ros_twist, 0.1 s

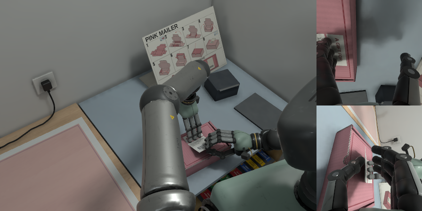R 472 -84 113, 36 90 -24, 38 9 92, 14, tips 0 -18 146, 23 13 146, 0 14 146, -23 14 146. L 628 -49 84, 7 0 -100, 98 18 7, 126, tips 0 76 145, 23 -78 144, 0 -78 145, -23 -78 145. Base. Camera -78 323 1059, 63 -24 -74, -35 -94 0

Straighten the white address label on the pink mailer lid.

right_twist: {linear: {x: -0.005, y: -0.001, z: 0.002}, angular: {x: 0.00, y: 0.00, z: 0.00}}
right_gripper: {position: 0.008}
right_thumb: {thumb_x: 0.000, thumb_y: -0.014, thumb_z: 0.005}
right_index: {index_x: 0.000, index_y: 0.000, index_z: 0.000}
right_middle: {middle_x: 0.000, middle_y: 0.000, middle_z: 0.000}
right_ring: {ring_x: 0.000, ring_y: 0.000, ring_z: 0.000}
left_twist: {linear: {x: -0.006, y: 0.000, z: 0.003}, angular: {x: 0.00, y: 0.00, z: 0.00}}
left_gripper: {position: 0.119}
left_thumb: {thumb_x: 0.000, thumb_y: 0.000, thumb_z: 0.000}
left_index: {index_x: 0.000, index_y: 0.000, index_z: 0.000}
left_middle: {middle_x: 0.000, middle_y: 0.000, middle_z: 0.000}
left_ring: {ring_x: 0.000, ring_y: 0.000, ring_z: 0.000}
cmd_vel: {linear: {x: 0.000, y: 0.000}, angular: {z: 0.00}}
